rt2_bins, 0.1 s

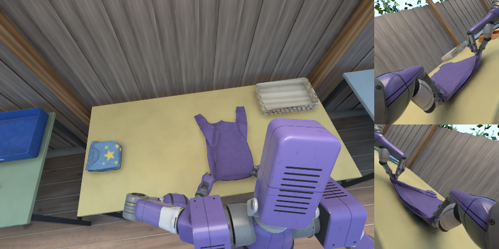R 306 -121 821, 43 23 -87, 77 42 49, 0, tips 14 41 124, 22 50 126, 2 50 125, -12 47 121. L 307 114 820, 43 -24 -87, -77 41 -49, 0, tips 15 -35 122, 21 -48 125, 5 -39 121, -13 -47 122. Base. Camera 37 216 1943, 49 0 -87, -11 -99 -6

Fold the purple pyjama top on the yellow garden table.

0 121 128 126 127 128 129 255 128 128 128 128 128 128 128 128 128 128 128 128 121 128 126 129 130 126 255 128 128 128 128 128 128 128 128 128 128 128 128 128 128 128
